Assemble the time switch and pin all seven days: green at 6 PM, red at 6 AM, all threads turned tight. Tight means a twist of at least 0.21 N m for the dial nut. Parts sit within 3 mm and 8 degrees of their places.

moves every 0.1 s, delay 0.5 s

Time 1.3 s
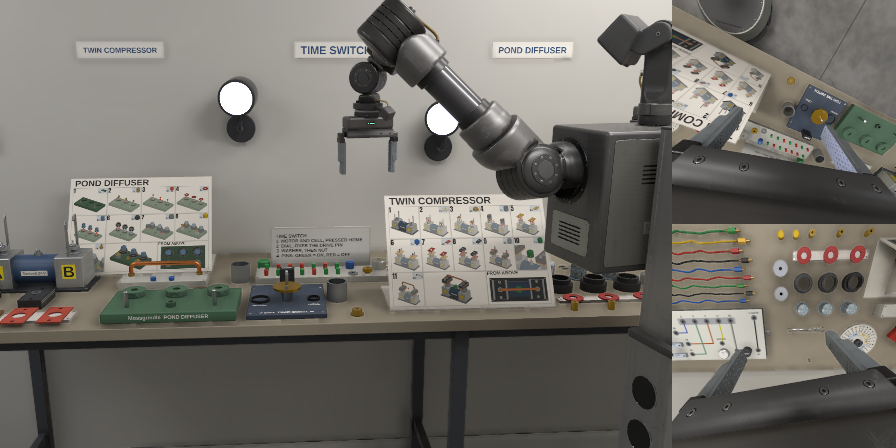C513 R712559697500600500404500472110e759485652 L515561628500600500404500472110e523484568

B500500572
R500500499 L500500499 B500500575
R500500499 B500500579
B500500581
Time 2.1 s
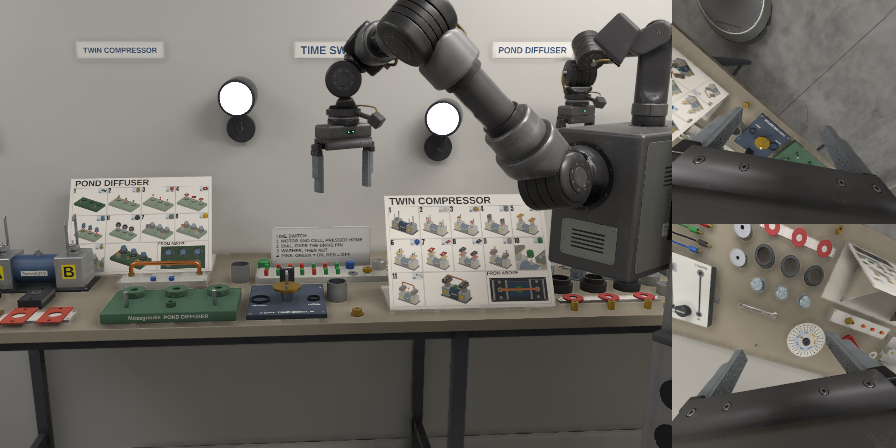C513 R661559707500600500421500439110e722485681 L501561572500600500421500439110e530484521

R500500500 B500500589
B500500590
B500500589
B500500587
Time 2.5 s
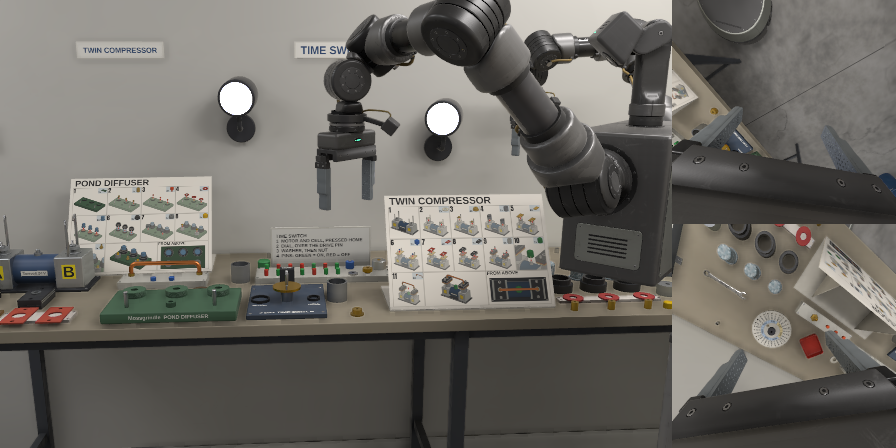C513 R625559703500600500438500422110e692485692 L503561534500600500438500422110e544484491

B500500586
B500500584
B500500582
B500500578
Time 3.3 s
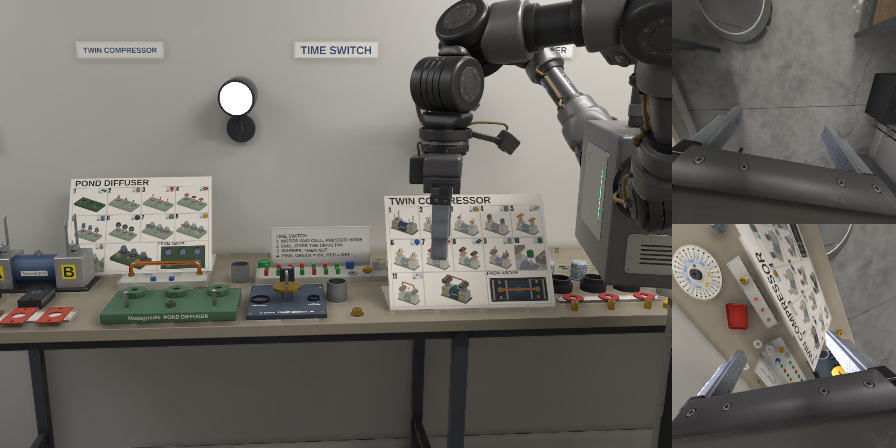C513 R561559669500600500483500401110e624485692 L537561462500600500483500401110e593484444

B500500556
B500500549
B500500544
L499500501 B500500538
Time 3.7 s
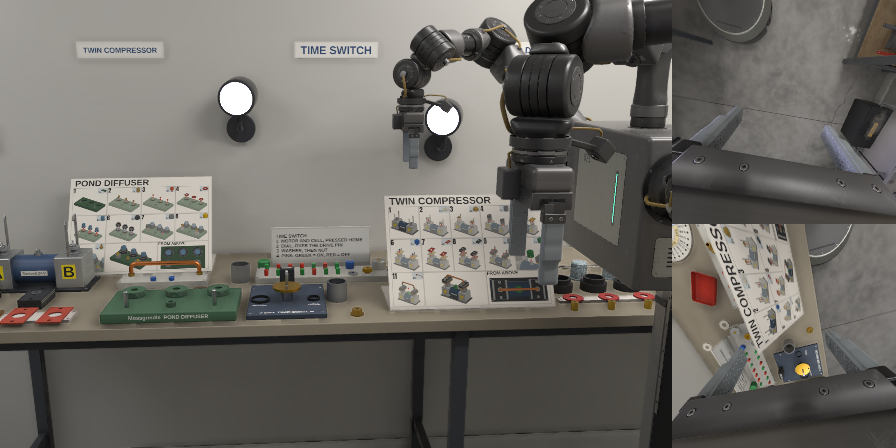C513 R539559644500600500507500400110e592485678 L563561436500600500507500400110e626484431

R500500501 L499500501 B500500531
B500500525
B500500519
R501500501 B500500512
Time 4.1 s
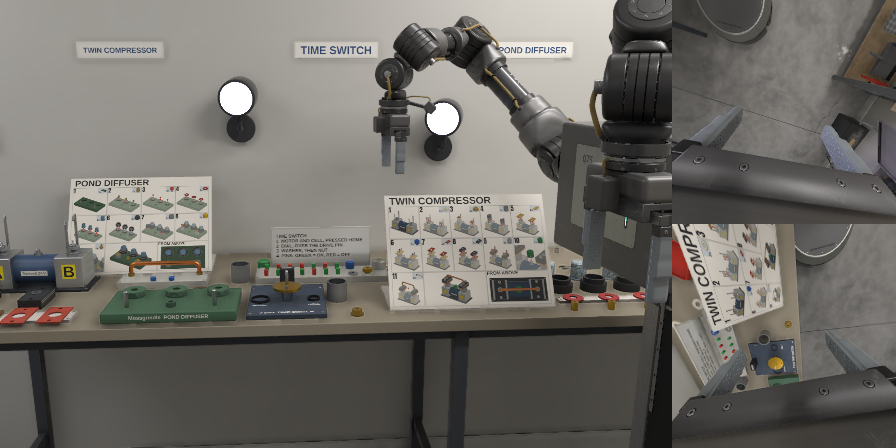C513 R529559625500600500521500402110e575485667 L583561423500600500521500402110e646484427

R501500502 L499499501
B505500501
R500500501 B515500500
B527500500
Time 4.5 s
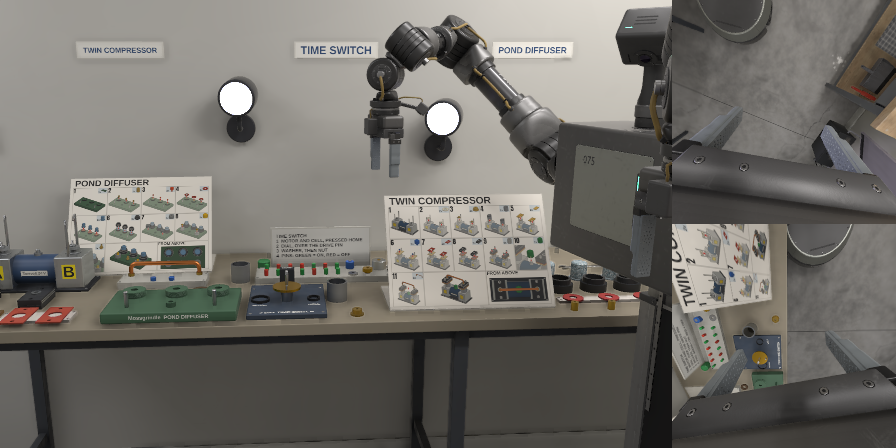C513 R525559616500600500528500404110e569485662 L593561419500600500528500404110e654484427

B537500499
B546500499
R497501499 B555500500
B562500500
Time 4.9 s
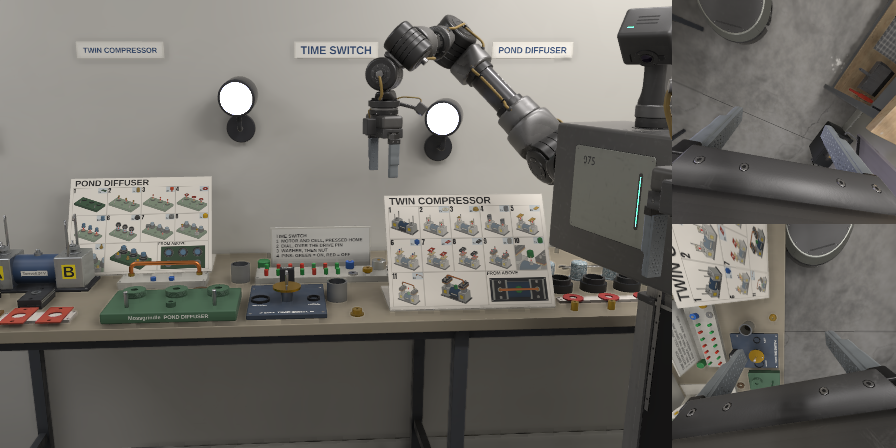C513 R523559614500600500530500405110e566485660 L594561418500600500530500405110e657484427

B566500500
B569500500
B570500500
B571500500
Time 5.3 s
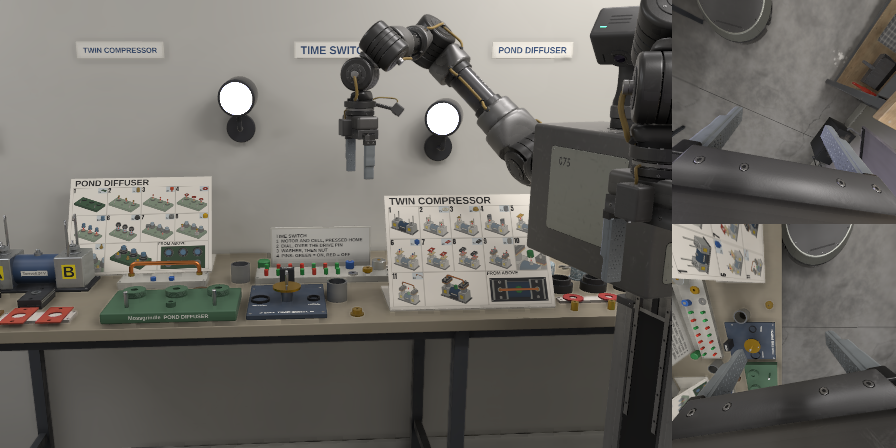C513 R508559609500600500530500405110e553485656 L578561413500600500530500404110e643484423

B568500500
B564500501
B558500501
B551500500
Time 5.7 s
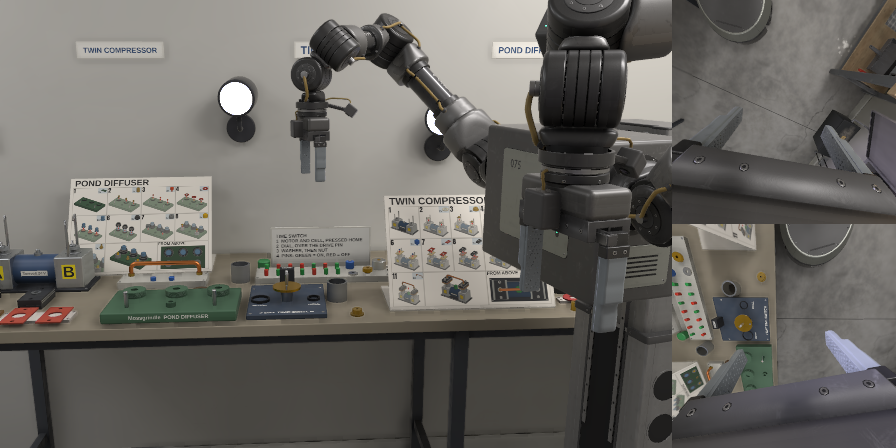C513 R481559601500600500530500405110e527485648 L552561404500600500530500405110e618484415

B543500500
B533500500
B522500500
B511500500
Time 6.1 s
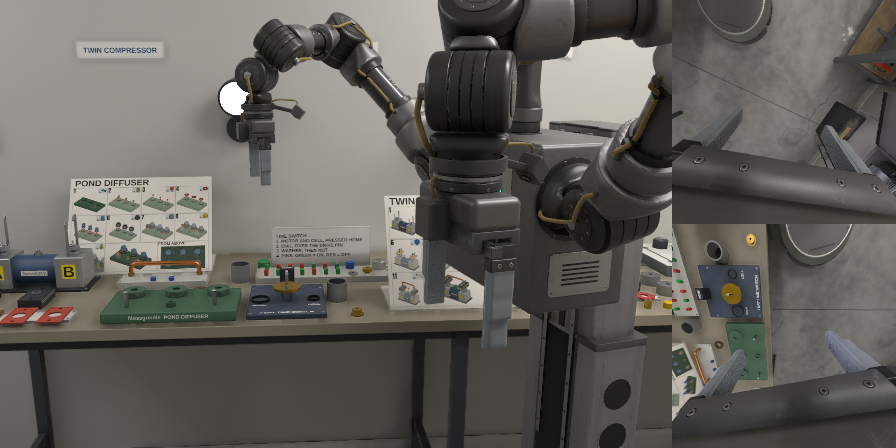C513 R451559591500600500530500405110e494485638 L522561395500600500530500405110e585484405

B504500497
B503500491
B507500481
B511500472
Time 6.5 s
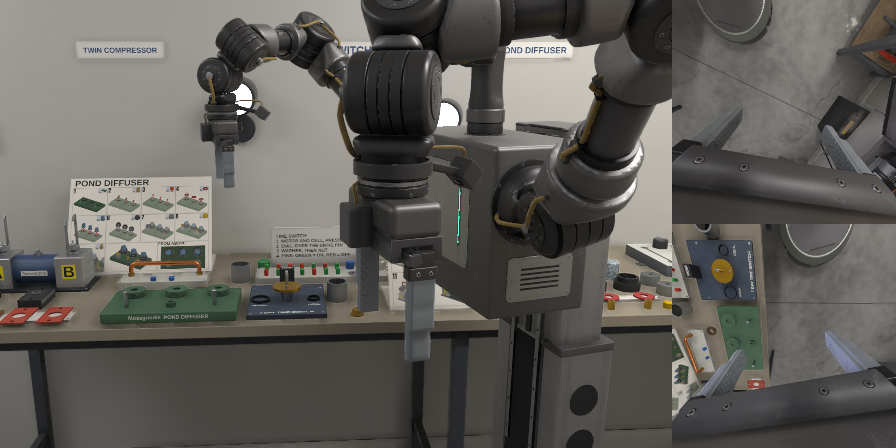C513 R437559587500600500530500405110e480485633 L508561391500600500530500405110e571484400

R496502501 L495501501 B515500463
L496501501 B518499455
B521499447
L501499501 B524499440
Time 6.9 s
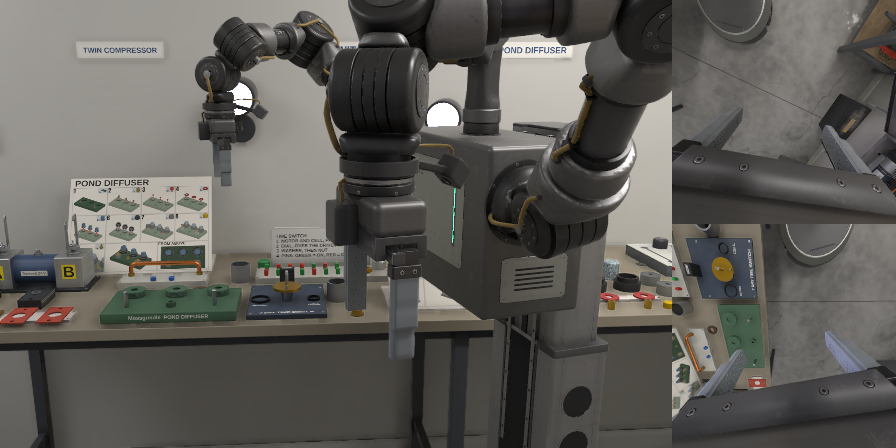C513 R438558589500600500528500404110e480485634 L506561391500600500528500404110e569484400

R501500501 B527499436
R500500501 L499500501 B530498428
R499501501 B531498423
L498500502 B532498420
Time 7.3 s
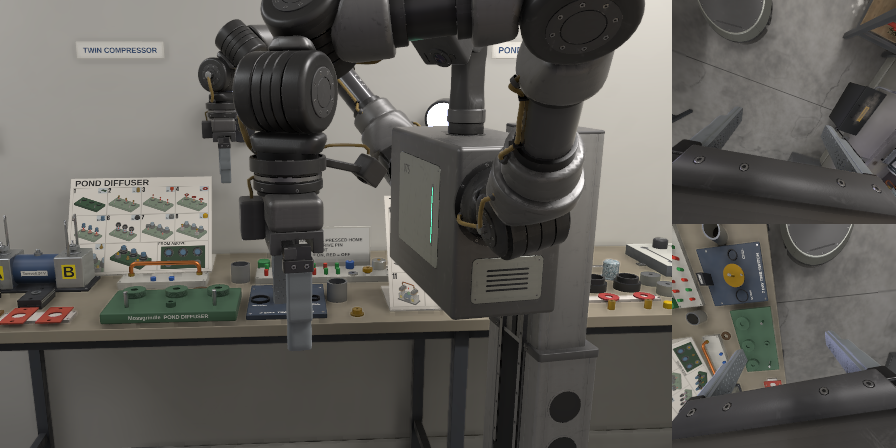C513 R438559602500600500517500402110e485485641 L482561398500600500517500401110e550484399

B533497418
B535497414
R501500501 B535497414
B535497415
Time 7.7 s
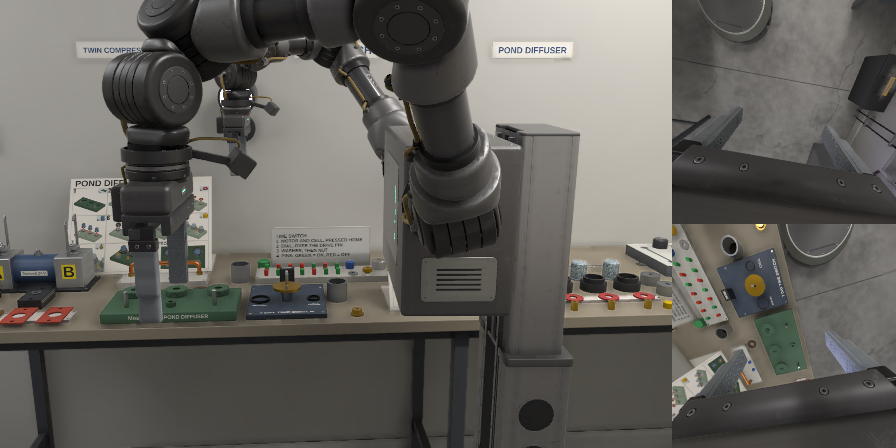C513 R442559624500600500498500400110e495485653 L447561416500600500498500400110e514484404

B535497415
B534497418
B533497421
B531497424
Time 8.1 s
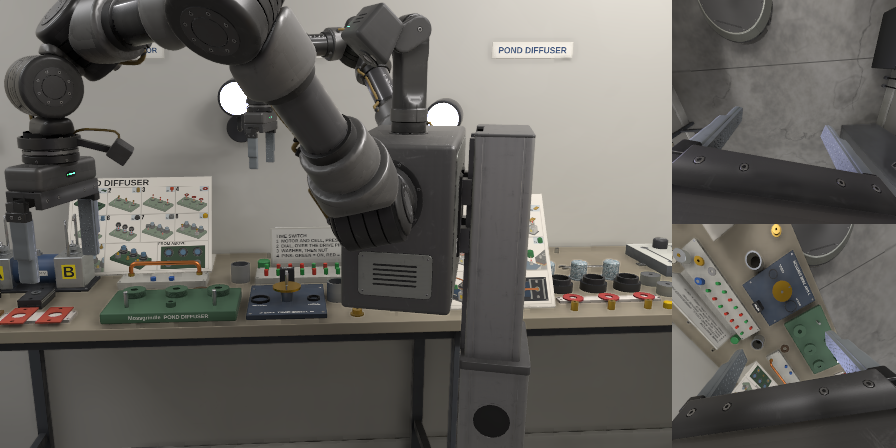C513 R455559653500600500471500404110e517485668 L404561451500600500471500404110e460484424

B529498429
B527498434
B525498440
R500499499 B522498445
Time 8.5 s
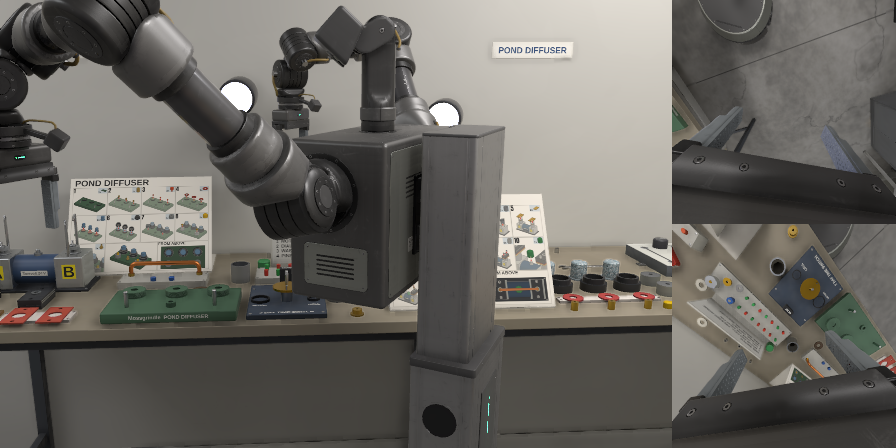C513 R471559673500600500451500413110e531486674 L377561487500600500451500413110e431484445

L501500499 B519499454
B515499463
R500499498 L500499497 B512499470
L500499497 B509499477
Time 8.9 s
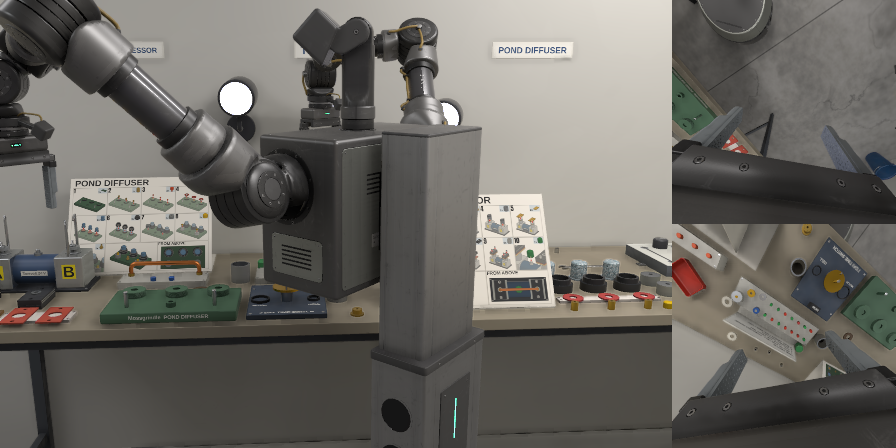C513 R489559689500600500435500424110e549486677 L360561525500600500435500424110e403484474

B505499487
R499500500 L501500498
R499499499 L500500498
hold
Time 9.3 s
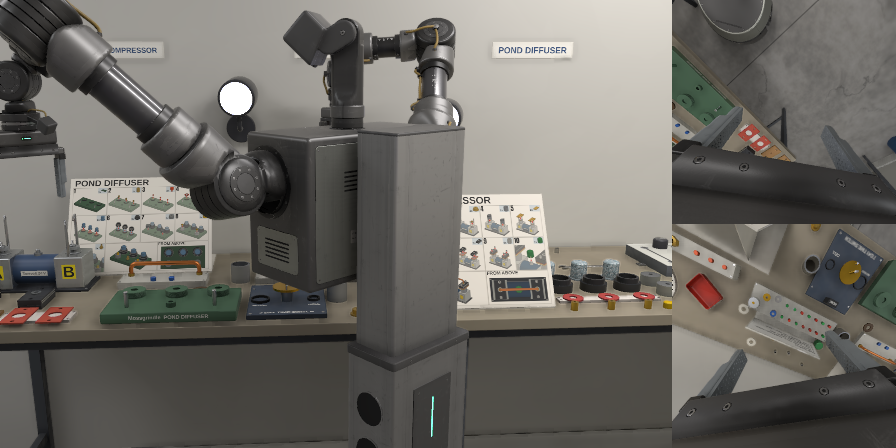C513 R502559696500600500426500433110e561486677 L353561551500600500426500433110e388484496

hold
hold
hold
hold
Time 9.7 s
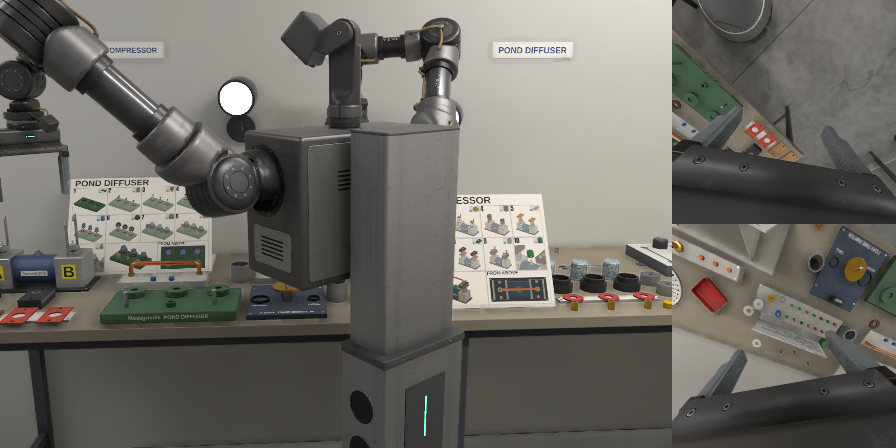C513 R505559698500600500424500436110e564485676 L352561556500600500424500435110e384484502

hold
hold
hold
B500500500
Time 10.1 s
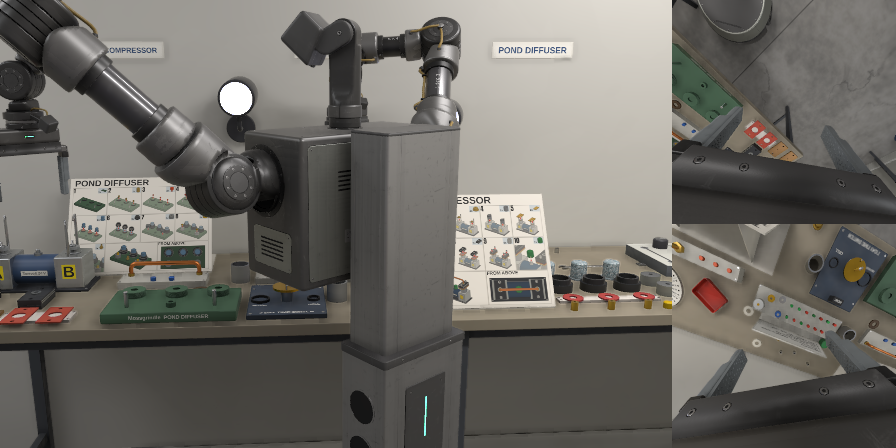C513 R505559698500600500424500436110e564485676 L352561556500600500424500436110e384484502

R500497500 L500497500
R500491500e500491500 L500491500e500491500
R500483500e500483501 L500483500e499483500
R500476500e500476500 L500476500e500476500
R501472500e500475498 L501472499e502474501
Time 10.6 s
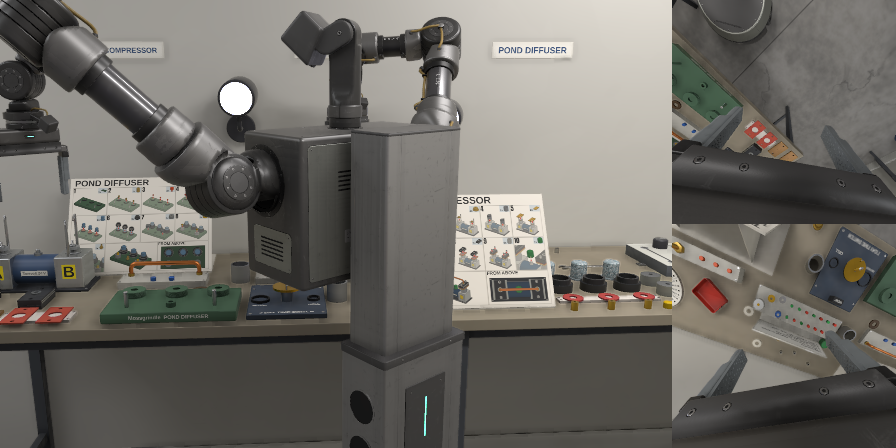C513 R505559698500600500423500436110e564485676 L352561556500600500423500436110e384484503

R501472500e500475498 L500472500e503475501
R500476500e500477499 L500476500e501477500
R500479500e500479500 L500479500e499479500
R500480500e500479501 L500480500e499479500
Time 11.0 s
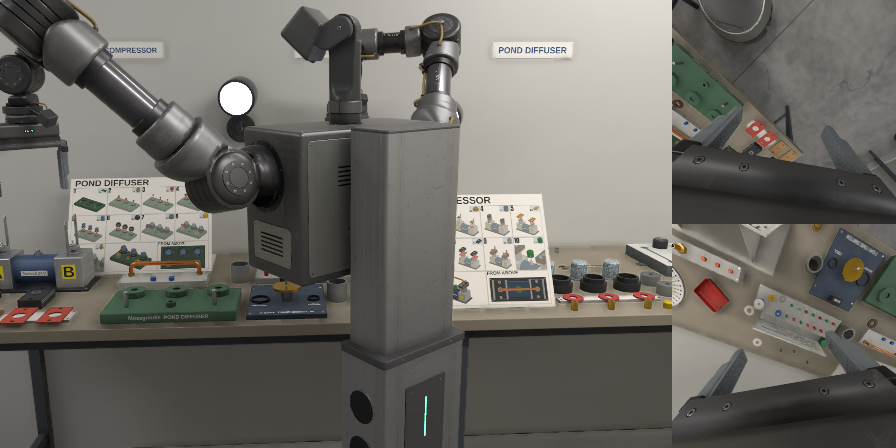C513 R505554698500600500423500436110e564479676 L351556556500600500423500436110e384478503

R500479500e500478500 L500479500e499478500
R500477500e500477500 L500478500e500478500
R500477500e500478500 L500478500e500478500
R500479499e500479501 L500479500e499479500
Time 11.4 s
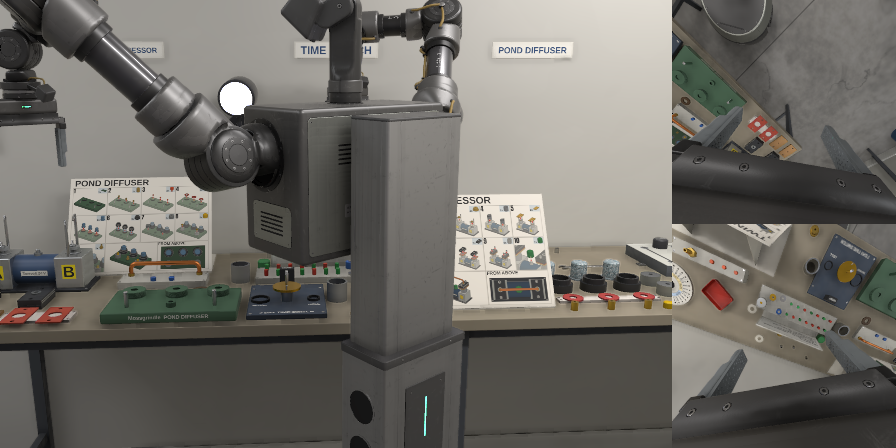C513 R505544698500600500423500436110e564472675 L352546556500600500423500436110e385470503

R500485500e501481503 L500484500e497481499
R500491500e501488502 L500491500e497488499
hold
hold
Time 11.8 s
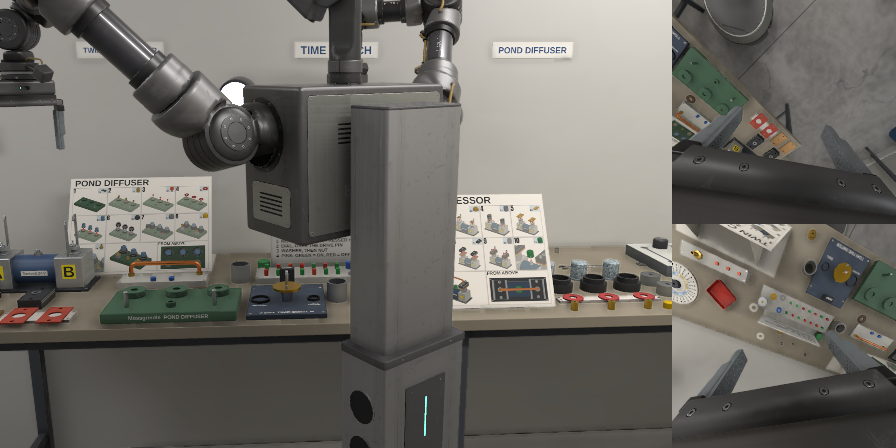C513 R505536698500600500423500436110e564463675 L352538556500600500423500436110e385462503

hold
hold
hold
R503511501500497500500
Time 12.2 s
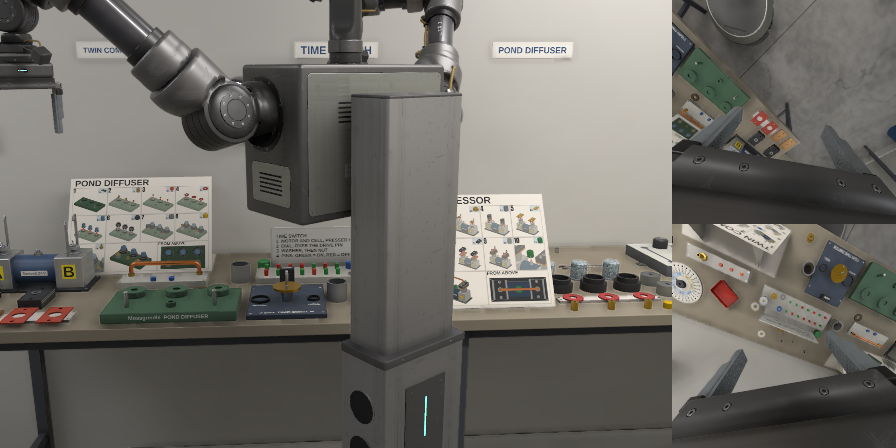C513 R505529698500600500423500436110e564455676 L351531556500600500423500436110e384454503

R506524502500492500500
R509538504500487500500
R511545505500484500460
R512550505500483500460e509524516
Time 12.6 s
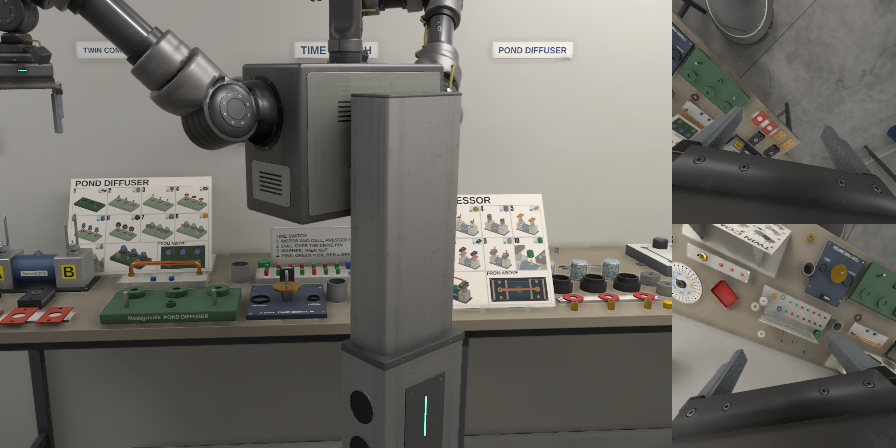C513 R505529698500600500423500436110e564455676 L352531556500600500423500436110e384454503

R513553504500483500460e509530519
R512552504500483500466e510535521
R512552504500483500500e509538520
R512553505500482500500e509541519
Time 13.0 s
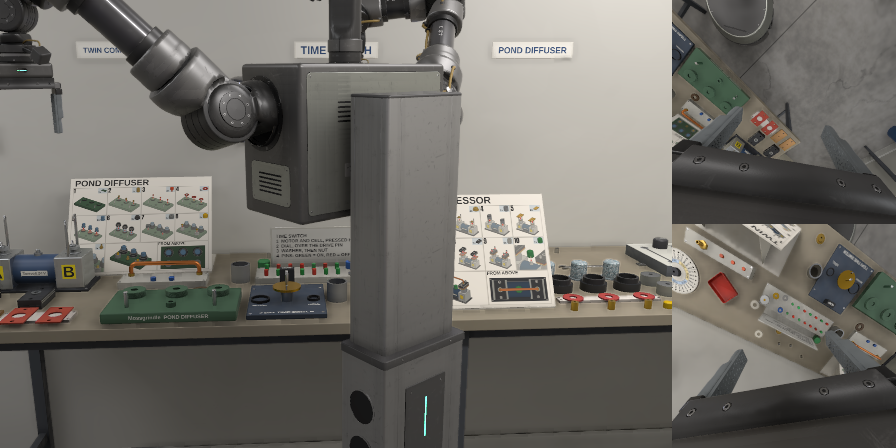C513 R508542699500600500435500424105e567463682 L351531556500600500423500436110e384454503

R513553505500482500500e509539516
R513553505500482500500e509542515
R513553504500483501500e508541512
R512553504500483501500e509542510
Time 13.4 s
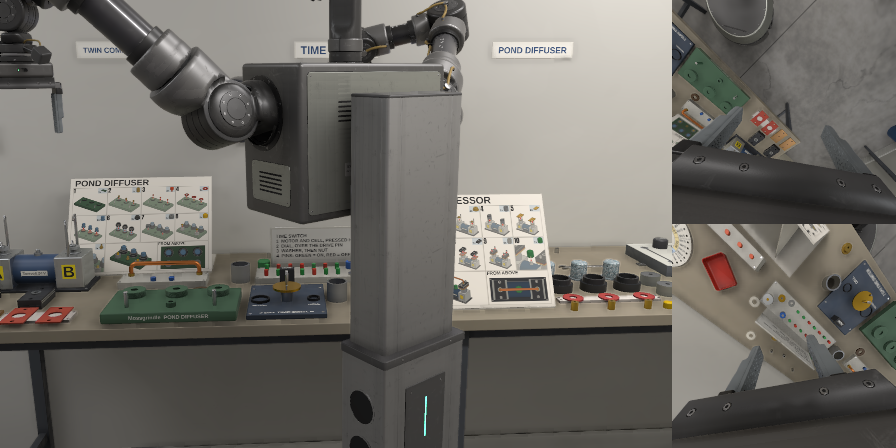C513 R513561700500600500452500412056e570472688 L351531556500600500423500436110e384454502

R512551505501483500500e508542508
R512552505501483500500e508541506
R512553504500482500500e508541504
R512553504500482500500e507539503
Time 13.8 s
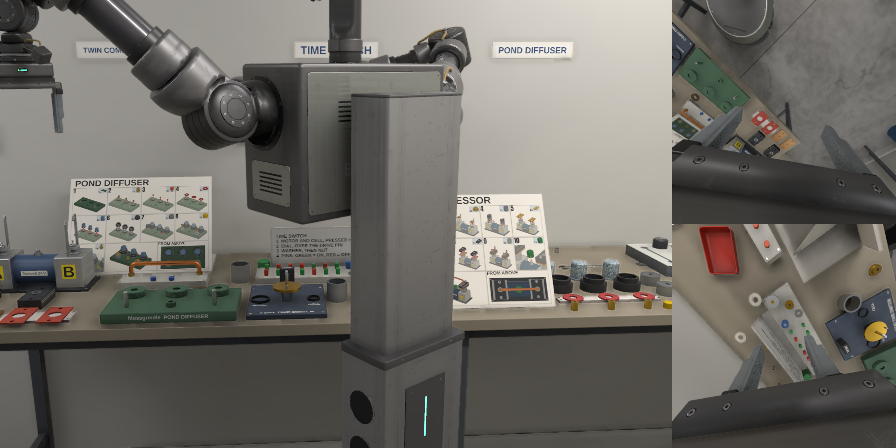C513 R518583703500600500476500403056e573489695 L352531556500600500423500436110e384454503

R512551504500483500500e505537501 Le497498499
R511546504501483501500e502528500
R509540503501483501500
R505528502501486501500
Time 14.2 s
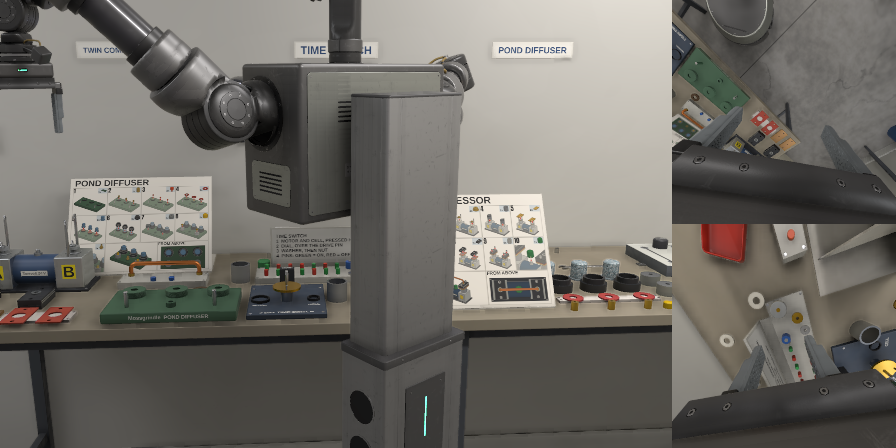C513 R522605705500600500500500400056e576506698 L352531556500600500423500436110e384454502

R503520501500489500500
R501510501
hold
hold
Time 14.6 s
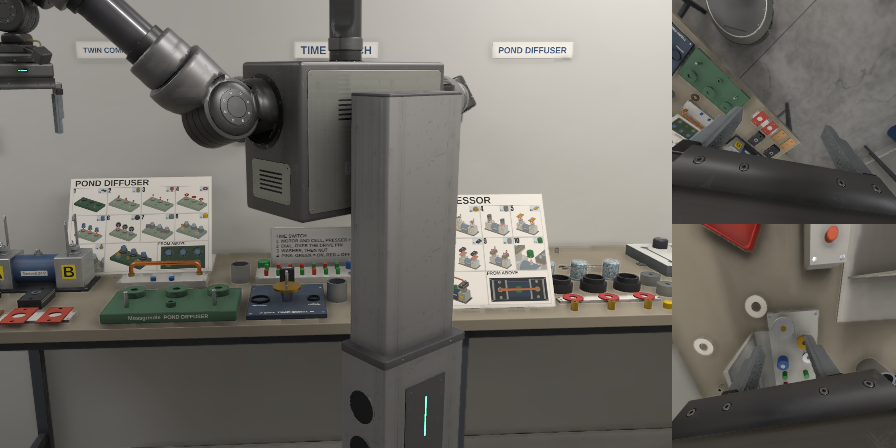C513 R527625706500600500525500403056e577521699 L352531556500600500423500436110e384454502

hold
hold
R500507499
R500514498
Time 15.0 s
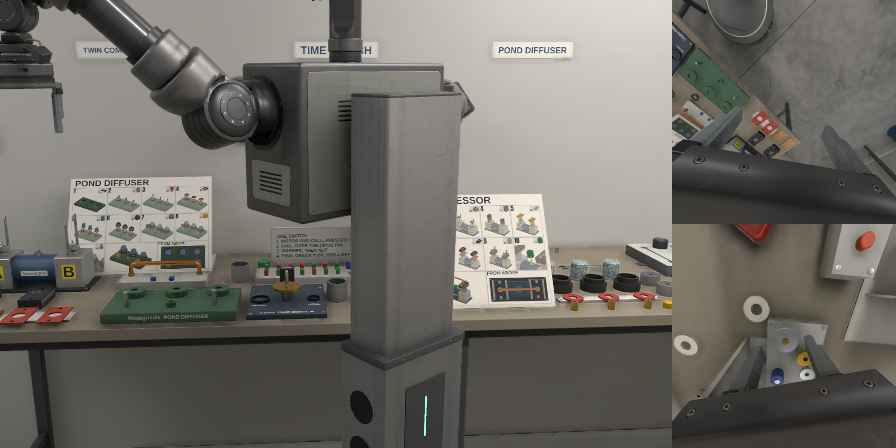C513 R528633707500600500537500407056e576525699 L351531556500600500423500436110e384454502

R500518498
R500516499
R500512499
R500507500
hold
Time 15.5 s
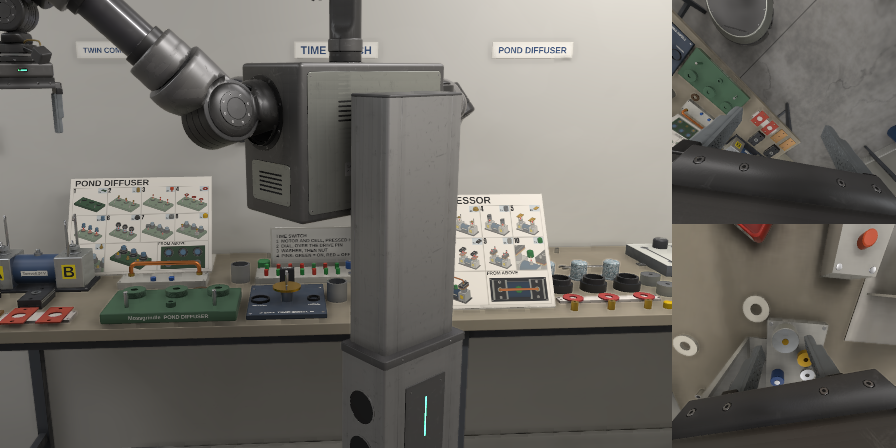C513 R528634707500600500537500407056e576526699 L352531556500600500423500436110e384454502

hold
hold
R500500500500499500460
R501500500500499500460
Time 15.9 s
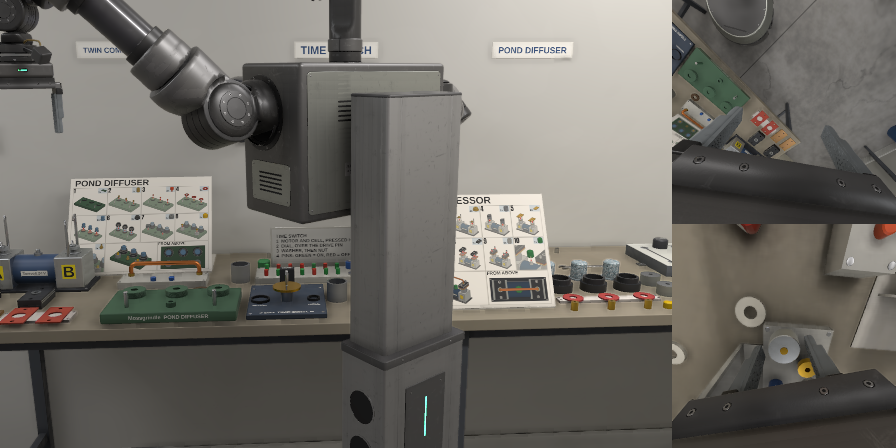C513 R528640706500600500537500407056e574529699 L352531556500600500423500436110e384454502

R500500500500500500460
R500500500500501500460
R500500500500500500460
R500500500500500500490
R500500500500500500490
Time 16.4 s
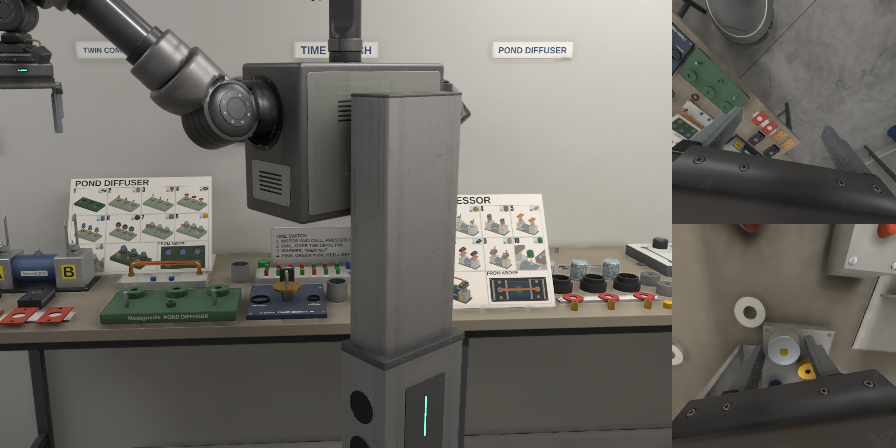C513 R528641706500600500538500407056e574530700 L352531556500600500423500436110e384454502

R500500500500500500490
hold
hold
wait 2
R500488500
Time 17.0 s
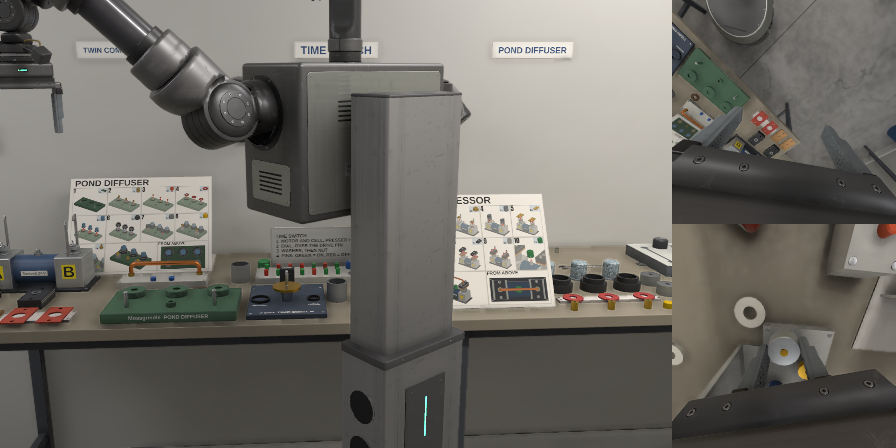C513 R528641706500600500537500407041e574530699 L352531556500600500423500436110e384454502

R498476498
R492464493
R484460486
R473463478
R463470471500499500500
R458478466
R456484465e453491509 Le500500501
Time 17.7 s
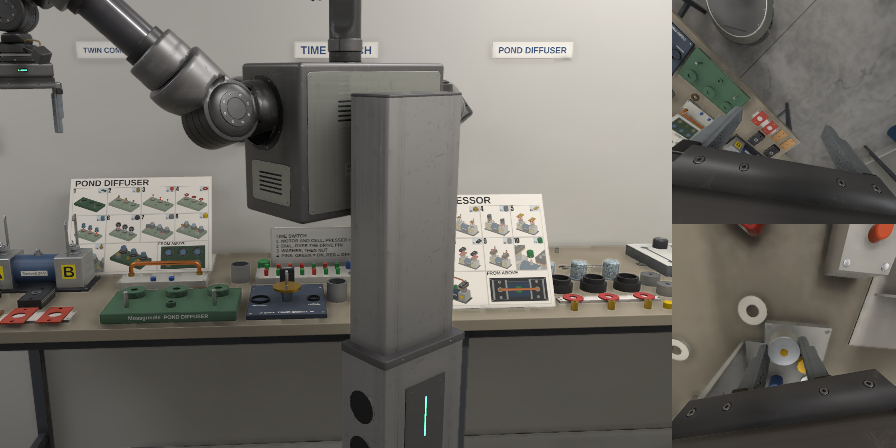C513 R528636706500600500537500407041e575528699 L352531557500600500423500436110e384454502

R455488465e447492507
R454490464e443495504
R455491463499499500500e442497500
R455491462e441495497
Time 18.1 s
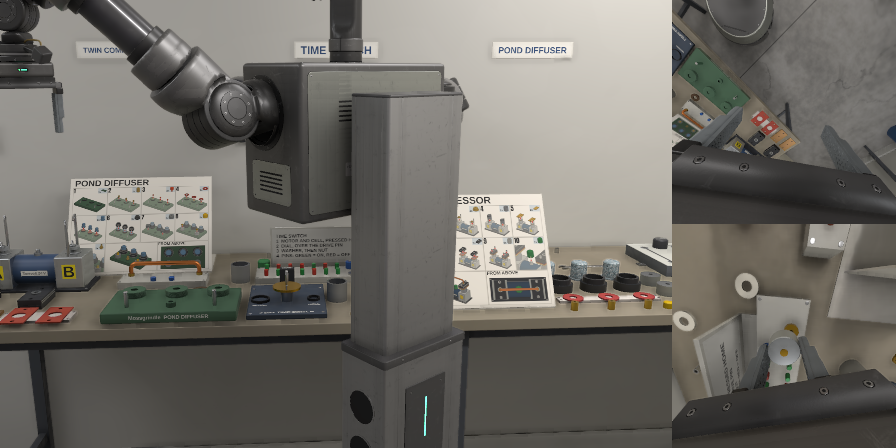C513 R518622698500600501538501407041e571522701 L352531556500600500423500436110e384454502

R454491463
R454491463
R455491463500499500500
R455491463
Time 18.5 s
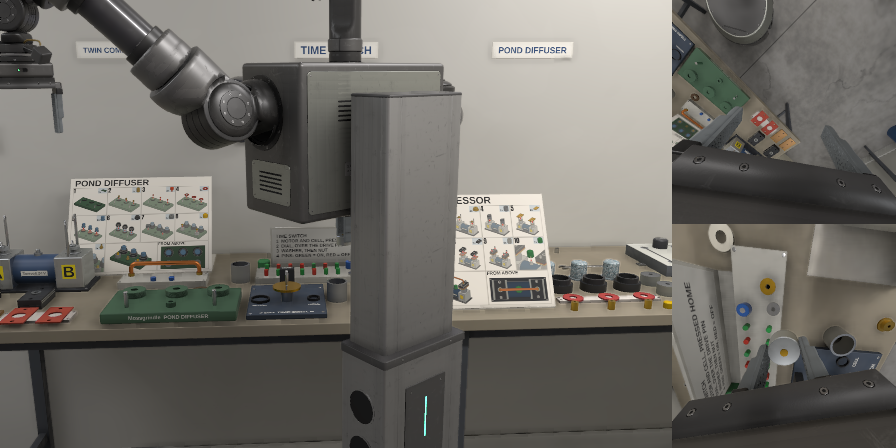C513 R500616683500600501538501407041e550519703 L352531556500600500423500436110e384454502

R456494464500499501500e445496477
R456499464
R458510466
R461524468
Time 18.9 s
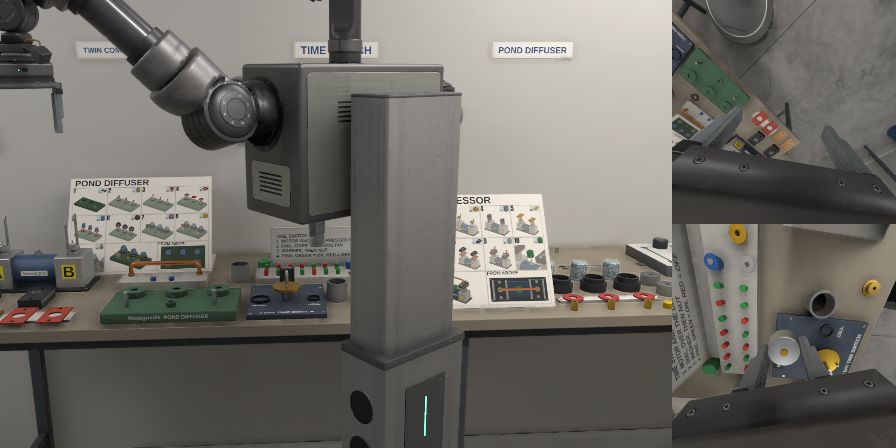C513 R482613668500600500539500408041e526517701 L351531556500600500423500436110e384454503

R470538476500499500500
R478547483
R488547491e486534485
R495542495
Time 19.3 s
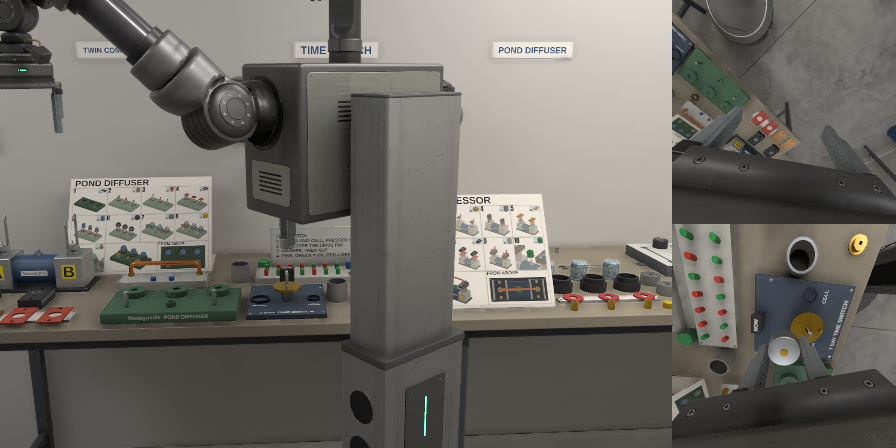C513 R464610653500600500540500408041e503516692 L351531556500600500423500436110e384454502

R498530499500499501500
R500520500
R501510501
R501504500
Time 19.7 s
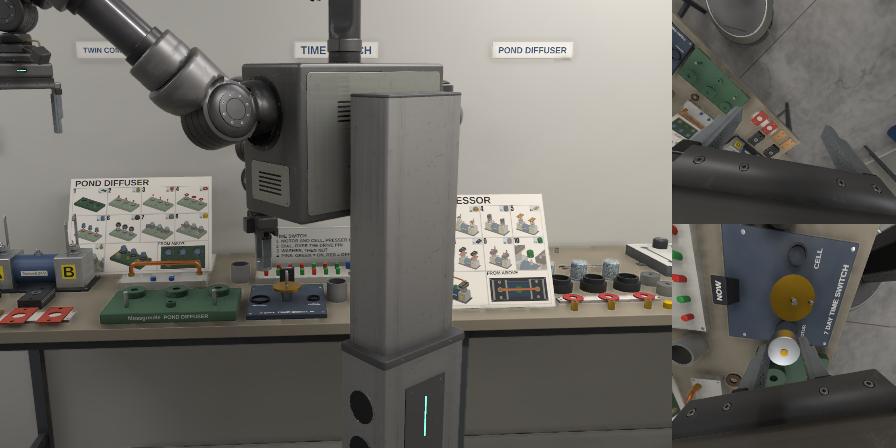C513 R450624642500600500541500409041e488528681 L351531556500600500423500436110e384454502

hold
hold
hold
R500503501
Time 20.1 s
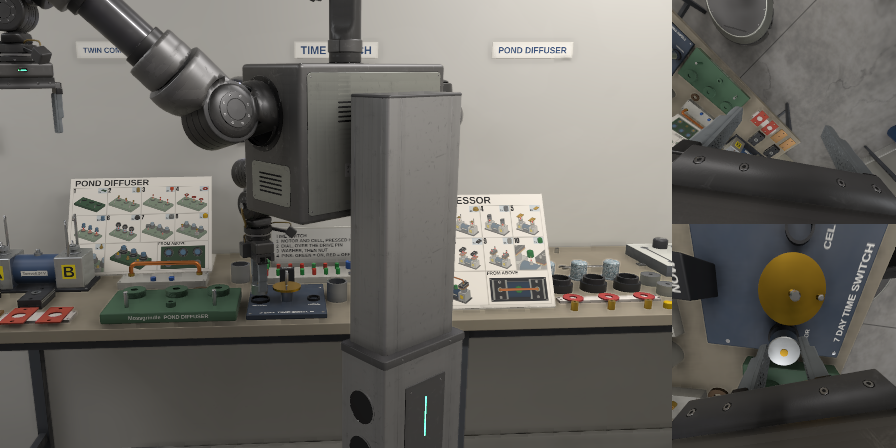C513 R449637641500600500542500409041e486538678 L352531556500600500423500436110e384454503

R500507501
R500508500
R500507500
R500507500
R500509500
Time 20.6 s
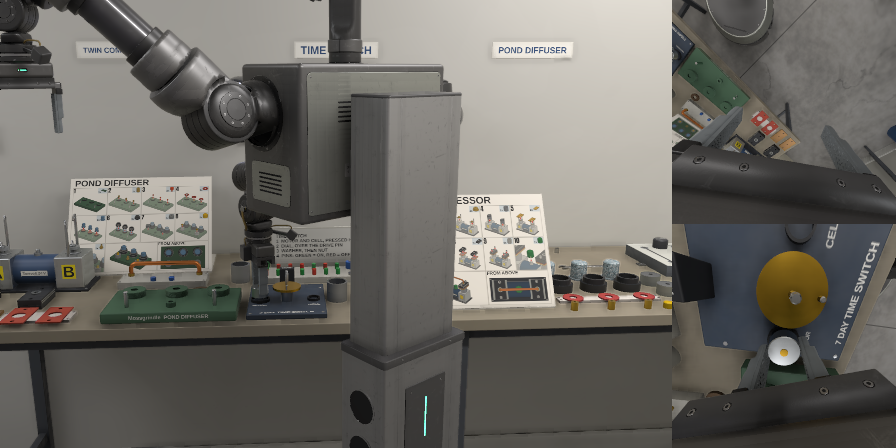C513 R449638641500600500542500409041e486539678 L351531556500600500423500436110e384454502

R500512500
R500515500
R500516500
hold
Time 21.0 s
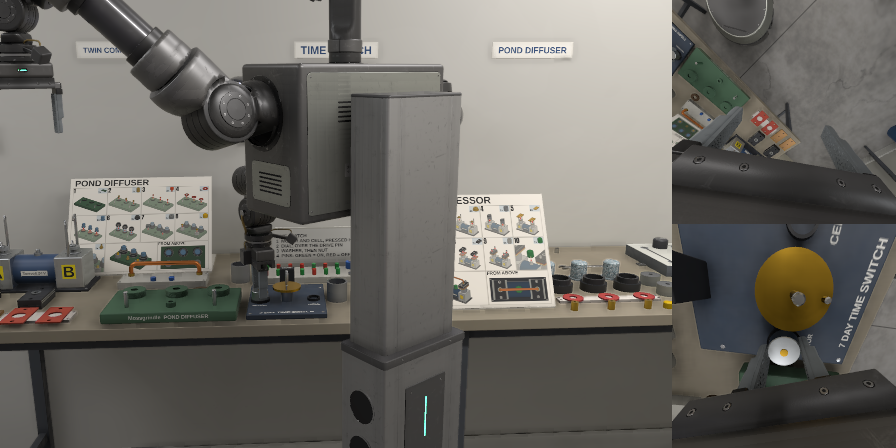C513 R449641641500600500542500409041e486541677 L351531556500600500423500436110e384454503

hold
hold
R500506500
R500499500
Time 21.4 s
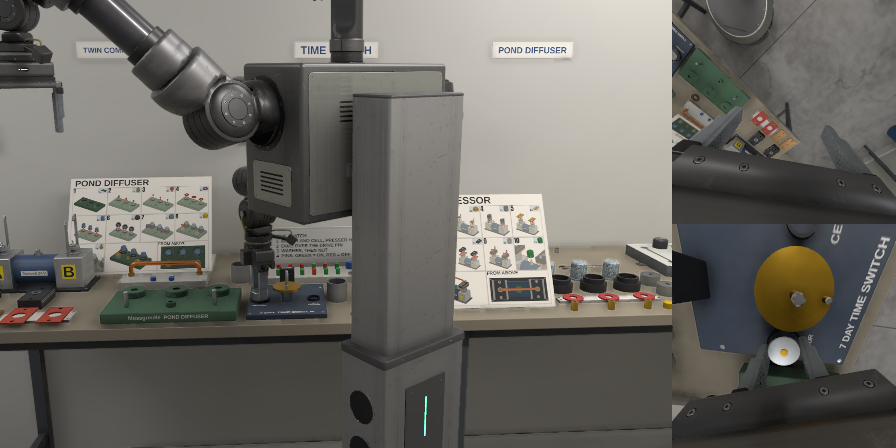C513 R449642641500600500541501409041e486541677 L352531556500600500423500436110e384454502

R500497500
R500497500500500500500
hold
hold
hold
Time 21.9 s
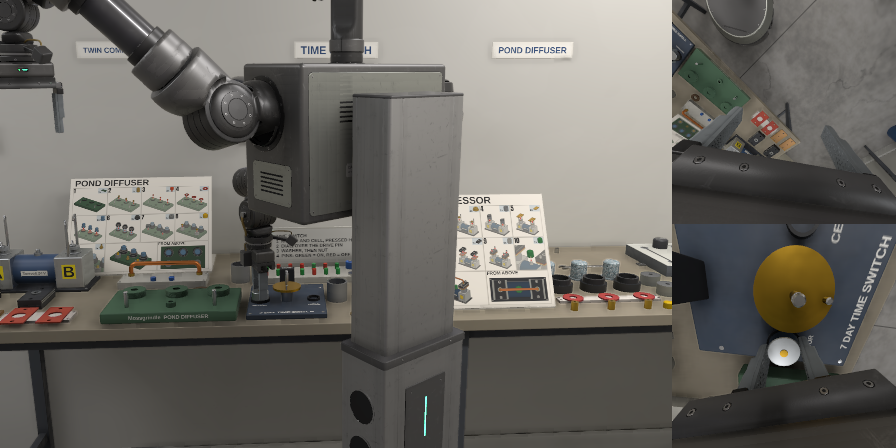C513 R449642641500600500541500409041e486542677 L352531556500600500423500436110e384455502

R500498500
R500499500500500500512
hold
hold
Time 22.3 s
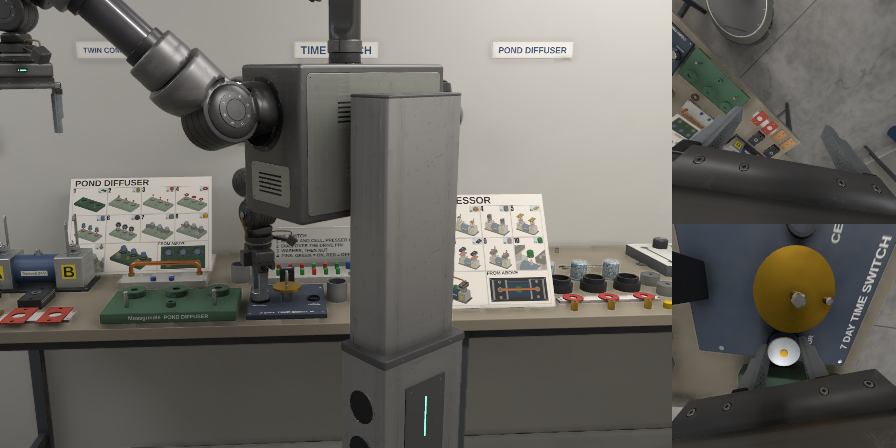C513 R449642641500600500541500409041e487542677 L351531556500600500423500436110e384454503

hold
R500499500
R500489500
R501477500e499481504
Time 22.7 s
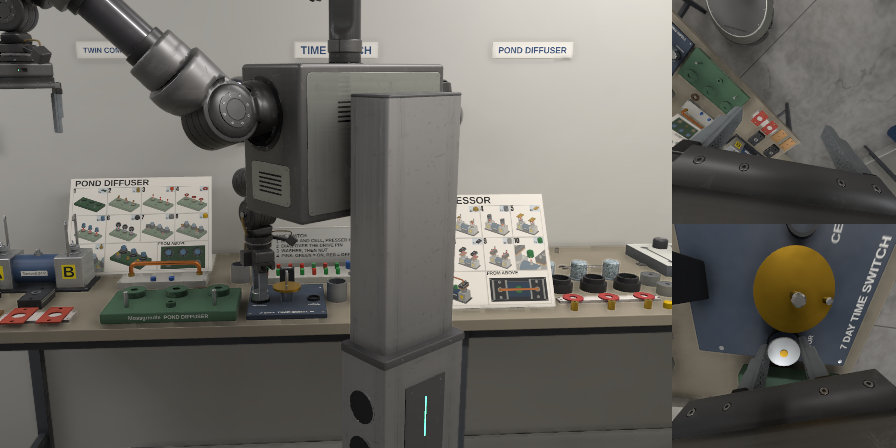C513 R449642641500600500541500409042e487542677 L351531556500600500423500436110e384454502

R505464504500498500500e503471509
R510458511500496500488e509465514
R519462521500493500500
R527471530500491500500
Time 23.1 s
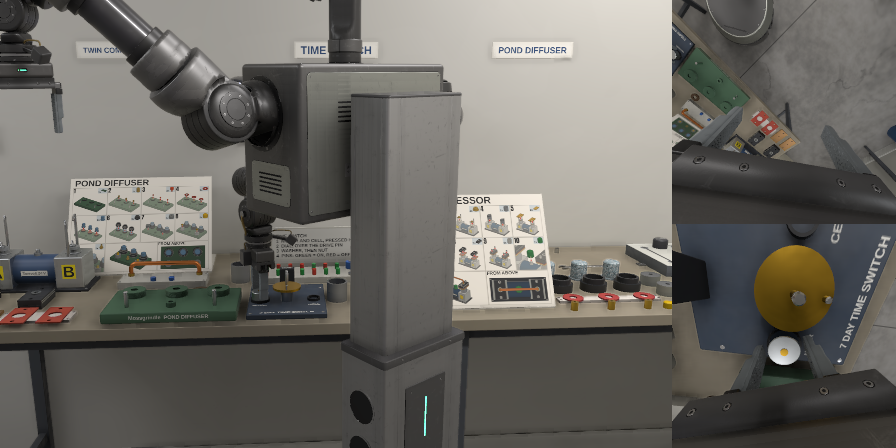C513 R449641641500600500541500409053e487541677 L351531556500600500423500436110e384454502

R533484537500490499500
R535494539500490499500
R537502540500490499500
R537506540500489500500e546496521
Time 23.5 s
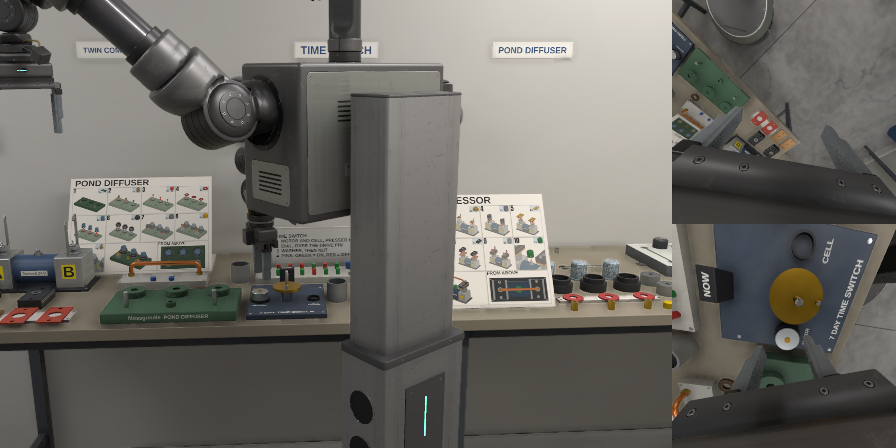C513 R452625645499600500546501411049e491528683 L351531556500600500423500436110e384454502

R536508540500489500500
R536508539500490500500
R536508540500490500500
R536509540500490500500
